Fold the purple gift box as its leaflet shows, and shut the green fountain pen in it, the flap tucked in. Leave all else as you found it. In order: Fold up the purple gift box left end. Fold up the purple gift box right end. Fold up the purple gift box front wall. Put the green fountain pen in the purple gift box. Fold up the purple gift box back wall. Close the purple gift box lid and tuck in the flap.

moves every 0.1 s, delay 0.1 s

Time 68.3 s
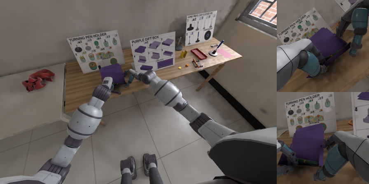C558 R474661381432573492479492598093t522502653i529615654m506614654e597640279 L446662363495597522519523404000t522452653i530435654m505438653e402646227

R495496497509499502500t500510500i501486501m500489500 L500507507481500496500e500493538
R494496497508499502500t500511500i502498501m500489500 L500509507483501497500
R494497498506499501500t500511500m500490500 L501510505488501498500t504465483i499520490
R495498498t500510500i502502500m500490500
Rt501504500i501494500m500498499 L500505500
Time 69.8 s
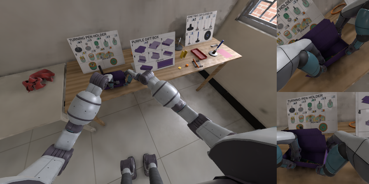C558 R473661380438578491479494598063t522518653i530601654m505602655e594641280 L446662365500600501519501402000t522452652i528436653m505437653e402643240

R498500500
R498500500499500499500
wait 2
Lt501483494i500511496m501506498
Lt499500500i500501500m500501500
Lt500501500i500499500m500499500
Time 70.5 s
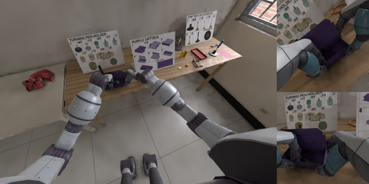C558 R473661380439579490479496598063t522518653i530601654m505602655e594640281 L446662365500600501519501402000t522453653i530436654m505437653e402643240

hold
R499500500 Lt501500499i500499499m500499499
Li500499500m500499500
Lt500504500i500495500m500494500
Lt500509500i500488500m500487500
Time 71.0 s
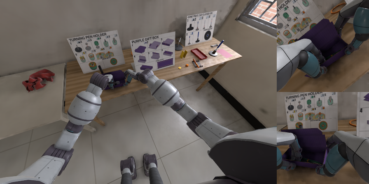C558 R473661380439579490479496598063t523518653i530601654m505602655e594640281 L446663365500600501519501402001t522455652i530433654m505435653e402643240

Lt500509501i500486500m500484501
Lt500504501i500488501m501484502
Rt500537492i499480498 Lt500500501m501488503
Lm502492502
Lm501495502
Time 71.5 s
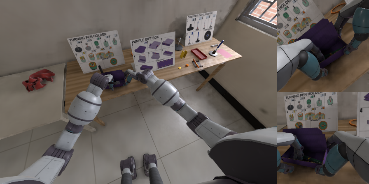C558 R473661380439579490479497598063t525518653i529601654m505602655e593640281 L446663364500600501519501402023t522463654i530421654m506418654e402643240

Li500498501m501498501
Lm500500501
Rt498536491 Li500498502m500501501
L500496501i500498502m499502501
L500484500m499503500
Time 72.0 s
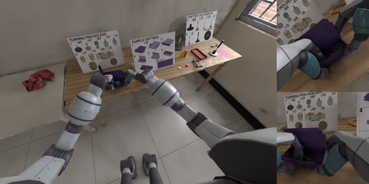C558 R473661380439579490479497598063t525518653i528601655m505602655e593640281 L446663365500600501519501402023t522463654i530421654m507416655e402643240

R500501500501499499500 L500472501501500500500i501500500m499504499
Rt497537491m502480495 L502464502503500499500i500503499m500503499
R501502499501500499500 L505462504506500498500m500502500
R500501499501500499500 L509458507511500496500m500502500
L511456509514499495500
